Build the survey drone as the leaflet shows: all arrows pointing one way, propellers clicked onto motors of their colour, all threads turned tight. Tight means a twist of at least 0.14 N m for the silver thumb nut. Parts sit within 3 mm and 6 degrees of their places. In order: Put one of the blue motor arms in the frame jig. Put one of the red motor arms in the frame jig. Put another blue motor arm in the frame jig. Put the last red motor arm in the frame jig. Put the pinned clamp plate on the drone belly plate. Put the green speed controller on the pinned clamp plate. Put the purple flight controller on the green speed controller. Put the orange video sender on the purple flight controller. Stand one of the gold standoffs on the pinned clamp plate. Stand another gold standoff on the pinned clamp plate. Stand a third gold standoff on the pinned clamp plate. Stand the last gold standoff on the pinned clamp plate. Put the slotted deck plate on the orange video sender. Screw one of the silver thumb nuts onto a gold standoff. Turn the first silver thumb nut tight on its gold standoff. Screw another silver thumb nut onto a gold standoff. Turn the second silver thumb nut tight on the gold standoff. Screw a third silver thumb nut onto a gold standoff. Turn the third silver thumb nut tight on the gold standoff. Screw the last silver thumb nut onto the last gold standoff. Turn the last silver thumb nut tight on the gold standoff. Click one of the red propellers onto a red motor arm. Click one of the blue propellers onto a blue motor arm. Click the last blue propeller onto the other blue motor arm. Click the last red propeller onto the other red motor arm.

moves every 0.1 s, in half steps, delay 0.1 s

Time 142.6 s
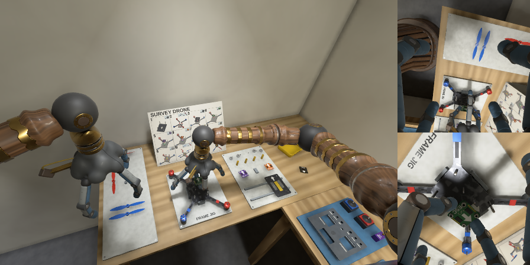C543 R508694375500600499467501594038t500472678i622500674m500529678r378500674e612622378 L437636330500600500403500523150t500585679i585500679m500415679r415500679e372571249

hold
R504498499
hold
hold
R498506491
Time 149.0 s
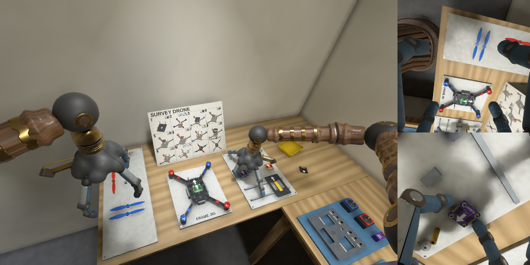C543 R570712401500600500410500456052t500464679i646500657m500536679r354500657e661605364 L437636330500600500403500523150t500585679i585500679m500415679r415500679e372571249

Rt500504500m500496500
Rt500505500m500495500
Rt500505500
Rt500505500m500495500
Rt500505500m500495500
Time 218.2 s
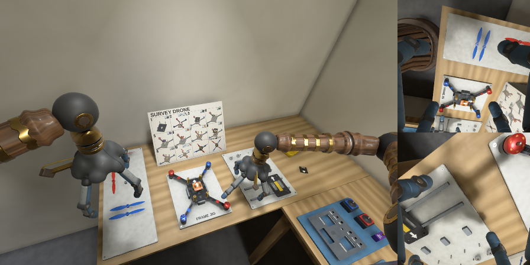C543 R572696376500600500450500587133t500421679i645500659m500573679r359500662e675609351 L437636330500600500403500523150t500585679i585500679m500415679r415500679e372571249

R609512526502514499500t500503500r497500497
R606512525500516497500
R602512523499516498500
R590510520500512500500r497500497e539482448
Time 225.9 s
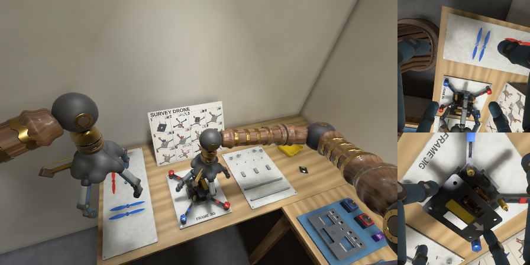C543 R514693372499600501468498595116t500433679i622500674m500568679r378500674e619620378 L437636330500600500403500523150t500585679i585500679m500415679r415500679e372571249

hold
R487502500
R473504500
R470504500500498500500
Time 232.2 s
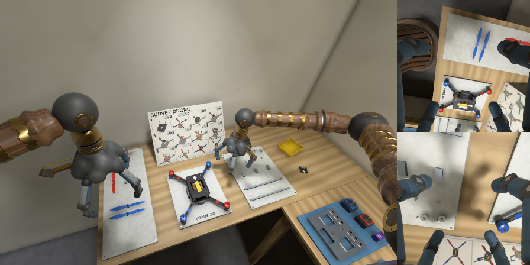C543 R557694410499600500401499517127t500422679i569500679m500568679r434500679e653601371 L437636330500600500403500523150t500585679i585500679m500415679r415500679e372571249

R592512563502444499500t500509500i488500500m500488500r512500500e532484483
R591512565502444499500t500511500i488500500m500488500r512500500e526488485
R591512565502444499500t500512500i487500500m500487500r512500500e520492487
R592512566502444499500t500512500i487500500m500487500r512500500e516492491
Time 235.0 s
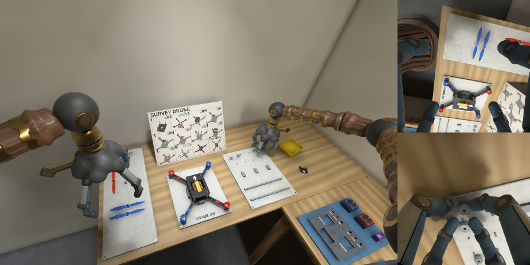C543 R605711445500600500435500424032t500474679i526500679m500525679r474500679e661603365 L437636330500600500403500523150t500585679i585500679m500415679r415500679e372571249

R500506497
hold
Rt500503500i497500500m500497500r502500500
Rt500505500i495500500m500495500r505500500
Rt500505500i495500500m500495500
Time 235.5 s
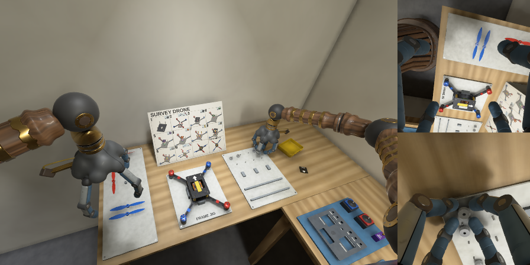C543 R605712445500600500435500424029t500476679i525500679m500524679r475500679e661603365 L437636330500600500403500523150t500585679i585500679m500415679r415500679e372571249

Rt500505500i495500500m500495500r505500500
Rt500505500i495500500m500495500r505500500
Rt500505500i495500500m500495500r505500500
Rt500505500i494500500m500494500r505500500
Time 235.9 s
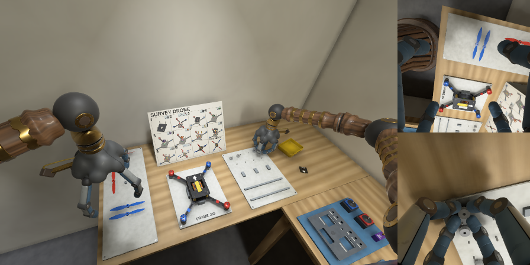C543 R605712445500600500435500424018t500482679i519500679m500519679r481500679e661603365 L437636330500600500403500523150t500585679i585500679m500415679r415500679e372571249

Rt500500499i499500499m500499499
Rt500504497i494500496m500494496r505500497
Rt500507496i490500494m500490494r509500494
Rt500510495i486500493m500486493r512500493
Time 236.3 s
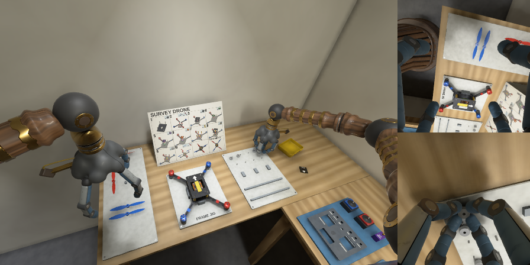C543 R605712445500600500435500424016t500482679i518500679m500518679r483500679e661603365 L437636330500600500403500523150t500585679i585500679m500415679r415500679e372571249

Ri487500493m500487493
hold
hold
R496484495500498500500
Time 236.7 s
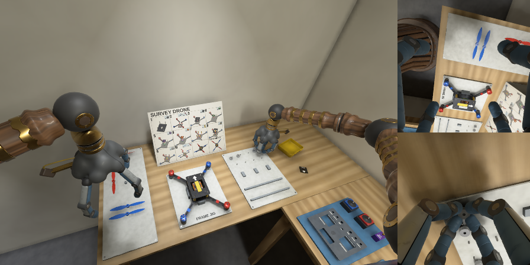C543 R605712445500600500435500424014t500483679i517500679m500517679r483500679e661603365 L437636330500600500403500523150t500585679i585500679m500415679r415500679e372571249

R488466491500494500500
R466456478500480500500
R442454463500464500500e496474508
R419458448498450501500e486470515
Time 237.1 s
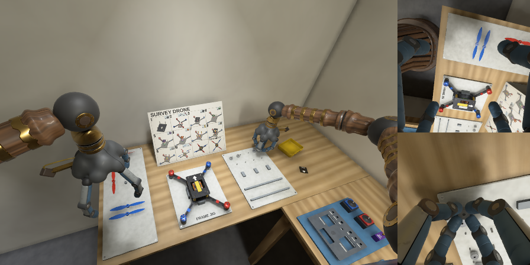C543 R599705442500600500444500417014t500483679i517500679m500517679r483500679e662598366 L437636330500600500403500523150t500585679i585500679m500415679r415500679e372571249

R407462439498442501500e477472522
R401468437500438500500e471478524
R399472435500436500500e462488526
R399474435498436501500e454490529
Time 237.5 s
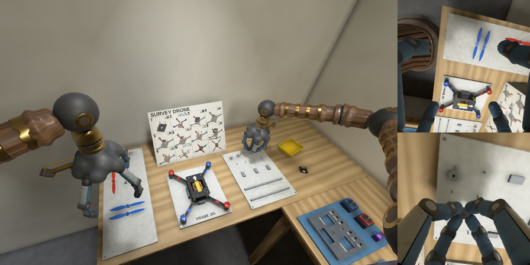C543 R579697429500600501486501401014t500483679i517500679m500517679r483500679e657592370 L437636330500600500403500523150t500585679i585500679m500415679r415500679e372571249

R399476435498438501500e453486530
R399478435498438501500e442492533
R398478437498436501500e440490533
R399480435498436501500e432490533
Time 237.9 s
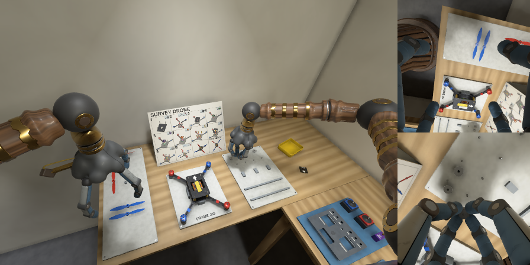C543 R556692415500600500534500406014t500483679i517500679m500517679r483500679e646589377 L437636330500600500403500523150t500585679i585500679m500415679r415500679e372571249

R401482434500438500500e428498531
R399480435500438500500e423494530
R399484435498436501500e414496529
R403484440498438501500e416494525
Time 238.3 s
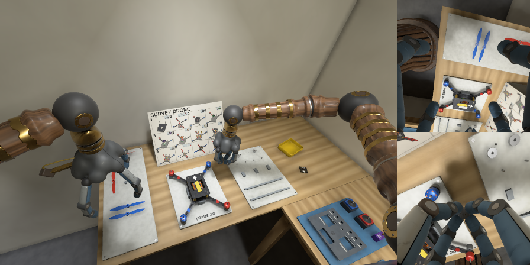C543 R533688401501600500575500433014t500483679i517500679m500517679r483500679e629587383 L437636330500600500403500523150t500585679i585500679m500415679r415500679e372571249

R410486443498444501500
R426486451498454501500
R443490460501462502500
R462494473501474502500
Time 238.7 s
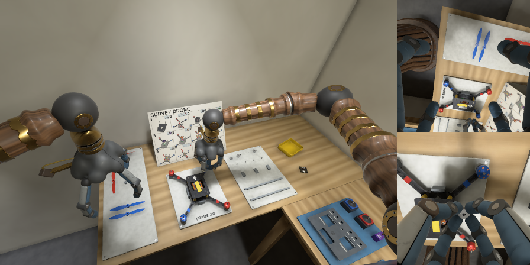C543 R514685390501600500595499468014t500483679i517500679m500517679r483500679e613586387 L437636330500600500403500523150t500585679i585500679m500415679r415500679e372571249

R480496483498486501500
R492498493498494501500
R500498497
Re496494501
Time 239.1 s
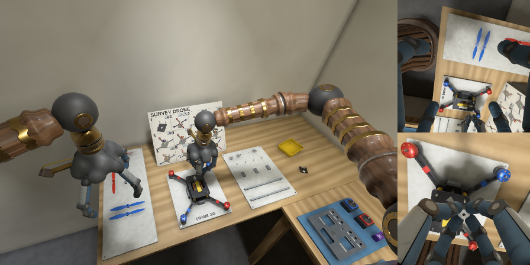C543 R510685387500600500598500478014t500483679i517500679m500517679r483500679e610587387 L437636330500600500403500523150t500585679i585500679m500415679r415500679e372571249

hold
Ri488501494m500488494r512499494
hold
hold
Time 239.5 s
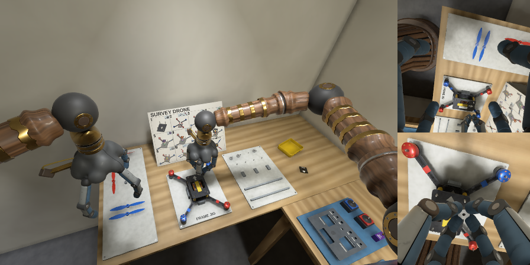C543 R510685387500600500598500478014t500483679i517500679m500517679r483500679e610585387 L437636330500600500403500523150t500585679i585500679m500415679r415500679e372571249

R506500501
hold
hold
hold
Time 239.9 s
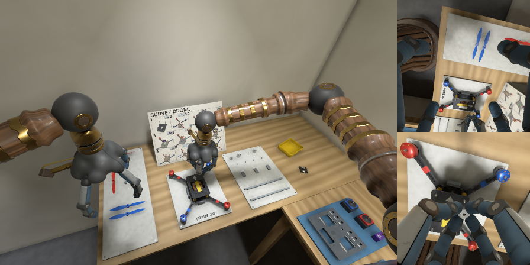C543 R510685387500600500598500478015t500483679i517500679m500517679r483500679e611585387 L437636330500600500403500523150t500585679i585500679m500415679r415500679e372571249

R502514499
R502530499
R503534498
R503530500
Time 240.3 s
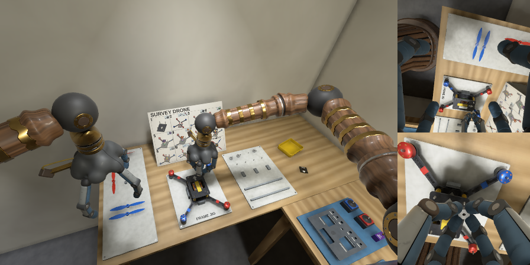C543 R510690387500600499598500478015t500483679i517500679m500517679r483500679e610589387 L437636330500600500403500523150t500585679i585500679m500415679r415500679e372571249

R502524499
R503516498
hold
hold
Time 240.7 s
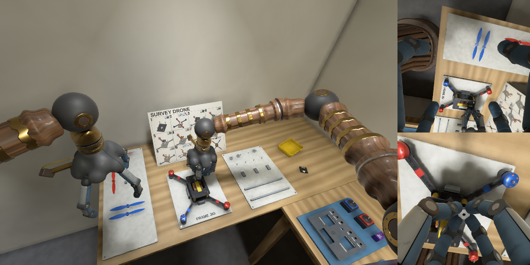C543 R510694387500600499598500478014t500483679i517500679m500517679r483500679e610592387 L437636330500600500403500523150t500585679i585500679m500415679r415500679e372571249

R503500498500540500500e497506500
R504500499500580500500
R504500499500592500500
R503502498500594500500e502526496
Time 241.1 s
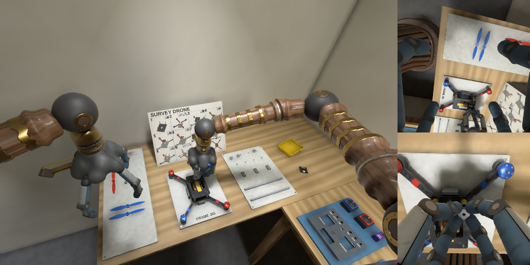C543 R510694387500600500582500443014t500483679i517500679m500517679r483500679e611594386 L437636330500600500403500523150t500585679i585500679m500415679r415500679e372571249

R503500498502594499500
R502500499502594499500e500520497
R502502499500594500500
R503500498500594500500
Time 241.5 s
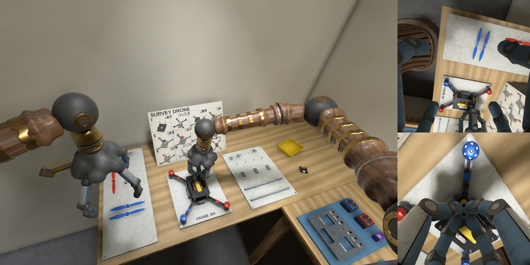C543 R510694387500600500524500403014t500483679i517500679m500517679r483500679e612599385 L437636330500600500403500523150t500585679i585500679m500415679r415500679e372571249

R503500498500594500500e505528494
R502502499500592500500
R502502499500592500500e501526494
R502500499500594500500
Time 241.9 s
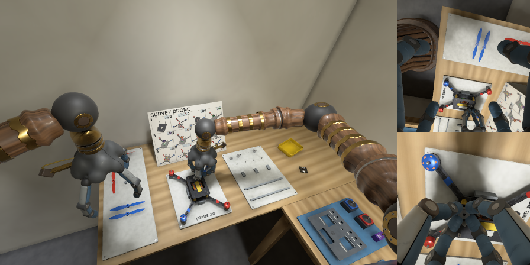C543 R510694387500600500454500411014t500483679i517500679m500517679r483500679e613605384 L437636330500600500403500523150t500585679i585500679m500415679r415500679e372571249

R502502499500596500500
R502502499500598500500e500534490
R502500499500598500500
R502502499502598499500e500532490
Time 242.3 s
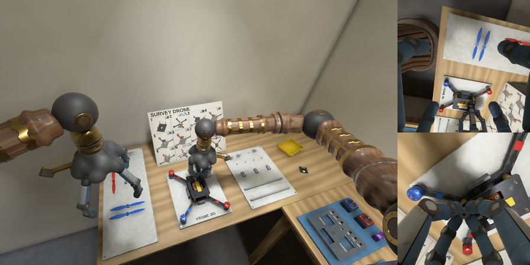C543 R510694387500600500406500466014t500483679i517500679m500517679r483500679e614612382 L437636330500600500403500523150t500585679i585500679m500415679r415500679e372571249

R502502499500598500500
R502500499500598500500
R502502499500598500500e498536487
R502502499500598500500
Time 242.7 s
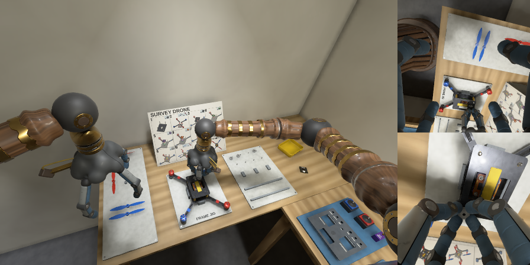C543 R510694387500600499408500539014t500483679i517500679m500517679r483500679e614620379 L437636330500600500403500523150t500585679i585500679m500415679r415500679e372571249

R502502499500598500500
R502502499502598499500e495540484
R502502499502598499500
R502502499501596502500e493542480
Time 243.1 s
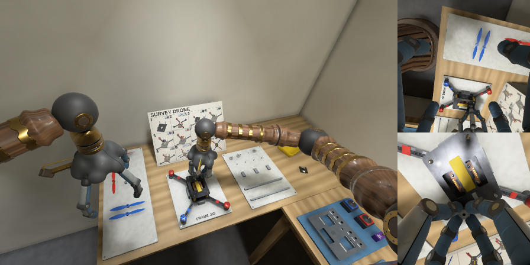C543 R510694387500600500460501592014t500483679i517500679m500517679r483500679e614629375 L437636330500600500403500523150t500585679i585500679m500415679r415500679e372571249

R502502499501598502500
R503502498500600500500e489544476
R502502499500602500500
R502502499502602499500e485546474
